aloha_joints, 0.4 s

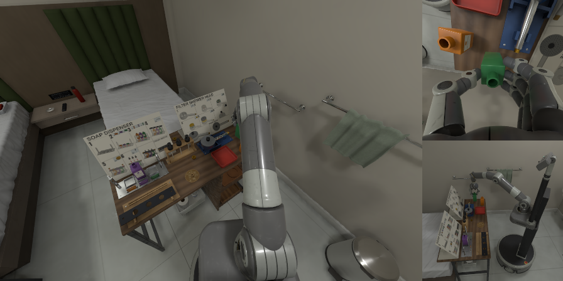R joints 1 54 -18 58 -8 82 -78, 765 -122 156, 1 0 -100, 80 60 0, 44, tips 0 -34 175, 30 30 178, 0 33 178, -30 31 178. Torso joints 761. Base. Camera 20 149 823, 67 -6 -74, -8 -100 0
[0.016, 0.947, -0.315, 1.020, -0.137, 1.426, -1.359, 0.29, 0.000, -0.034, 0.175, 0.030, 0.030, 0.178, 0.000, 0.033, 0.178, -0.030, 0.031, 0.178, 0.761, 0.000, 0.000, 0.000]

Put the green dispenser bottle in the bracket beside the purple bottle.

[-0.138, 0.790, -0.367, 1.154, -0.164, 1.476, -1.277, 0.19, 0.000, -0.012, 0.169, 0.030, 0.018, 0.175, 0.000, 0.019, 0.175, -0.030, 0.019, 0.175, 0.761, 0.000, 0.000, 0.000]
